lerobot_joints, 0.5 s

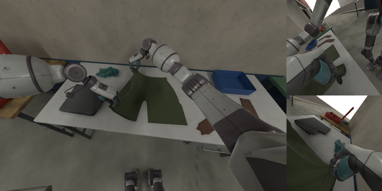R joints 75 16 -49 60 75 -72 -48, 853 -6 912, -1 -1 -100, 25 97 -1, 0, tips 25 55 150, 39 71 155, 7 66 153. L joints 114 61 -117 124 112 -44 -54, 477 150 974, 0 0 -100, 17 99 0, 0, tips 15 -54 151, 30 -62 152, 9 -71 158. Torso joints 521. Base. Head -6 54. Camera 158 -7 1484, 58 -6 -81, -10 -100 0
{"right_j1.pos": 74.9, "right_j2.pos": 16.0, "right_j3.pos": -49.2, "right_j4.pos": 59.8, "right_j5.pos": 74.9, "right_j6.pos": -72.0, "right_j7.pos": -48.4, "right_grip.pos": 0, "right_thumb_x.pos": 25.5, "right_thumb_y.pos": 55.1, "right_thumb_z.pos": 150.0, "right_index_x.pos": 39.2, "right_index_y.pos": 70.7, "right_index_z.pos": 154.9, "right_middle_x.pos": 6.6, "right_middle_y.pos": 65.7, "right_middle_z.pos": 153.1, "left_j1.pos": 114.2, "left_j2.pos": 61.1, "left_j3.pos": -117.3, "left_j4.pos": 123.7, "left_j5.pos": 112.5, "left_j6.pos": -43.9, "left_j7.pos": -54.2, "left_grip.pos": 0, "left_thumb_x.pos": 15.1, "left_thumb_y.pos": -54.3, "left_thumb_z.pos": 150.9, "left_index_x.pos": 30.3, "left_index_y.pos": -62.3, "left_index_z.pos": 152.4, "left_middle_x.pos": 9.3, "left_middle_y.pos": -70.8, "left_middle_z.pos": 157.9, "t1.pos": 520.5, "forward.pos": 0.0, "left.pos": 0.0, "turn_left.pos": 0.0, "pan.pos": -5.7, "tilt.pos": 54.5}

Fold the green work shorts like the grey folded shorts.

{"right_j1.pos": 75.4, "right_j2.pos": 17.1, "right_j3.pos": -48.7, "right_j4.pos": 61.8, "right_j5.pos": 75.6, "right_j6.pos": -73.9, "right_j7.pos": -48.1, "right_grip.pos": 0, "right_thumb_x.pos": 26.0, "right_thumb_y.pos": 80.8, "right_thumb_z.pos": 137.2, "right_index_x.pos": 29.2, "right_index_y.pos": 46.9, "right_index_z.pos": 144.2, "right_middle_x.pos": 6.6, "right_middle_y.pos": 57.5, "right_middle_z.pos": 148.8, "left_j1.pos": 116.0, "left_j2.pos": 58.1, "left_j3.pos": -115.7, "left_j4.pos": 125.8, "left_j5.pos": 111.8, "left_j6.pos": -43.7, "left_j7.pos": -48.4, "left_grip.pos": 0, "left_thumb_x.pos": 25.8, "left_thumb_y.pos": -85.3, "left_thumb_z.pos": 136.2, "left_index_x.pos": 28.8, "left_index_y.pos": -45.2, "left_index_z.pos": 143.7, "left_middle_x.pos": 6.9, "left_middle_y.pos": -50.9, "left_middle_z.pos": 147.4, "t1.pos": 521.3, "forward.pos": 0.1, "left.pos": -0.1, "turn_left.pos": 0.0, "pan.pos": -5.6, "tilt.pos": 54.4}
